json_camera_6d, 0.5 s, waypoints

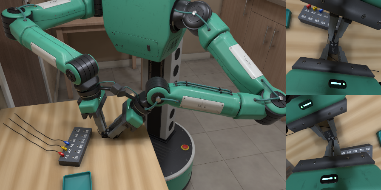R -132 102 822, 19 84 51, -12 53 -84, 6. L -100 118 840, -69 62 37, -4 -55 83, 29. Camera 578, 1 -84 -55
{"right": {"position": [-0.132, 0.102, 0.822], "rotation": [0.974, -0.095, -0.206, -0.125, 0.534, -0.836], "gripper": 0.006}, "left": {"position": [-0.100, 0.118, 0.840], "rotation": [-0.722, -0.560, -0.407, -0.043, -0.550, 0.834], "gripper": 0.029}}

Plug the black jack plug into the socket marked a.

{"right": {"position": [-0.132, 0.117, 0.830], "rotation": [0.974, -0.095, -0.206, -0.125, 0.535, -0.836], "gripper": 0.000}, "left": {"position": [-0.099, 0.126, 0.845], "rotation": [-0.737, -0.544, -0.403, -0.045, -0.555, 0.831], "gripper": 0.000}}
